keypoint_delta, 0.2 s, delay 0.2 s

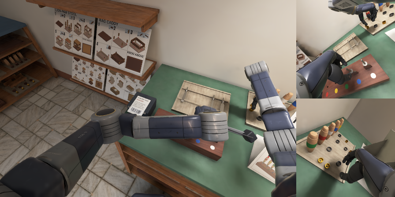R 547 564 413, 3 100 -2, 91 -4 -42, 31, tips 15 23 124, 24 70 125, 7 70 125, -10 40 66, -21 39 60. L 229 513 289, 4 100 6, -39 7 -92, 16, tips 15 -25 124, 15 -69 126, 7 -44 72, -10 -41 64, -22 -40 57. Base. Camera 648, 0 76 65, 100 0 0

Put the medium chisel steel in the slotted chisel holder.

R411491531505499498496500501t500500500i500499500r500500500l500500500 L486411529492500499508501489t500501500i500500500m500500502r500501502l501500501 B500500500
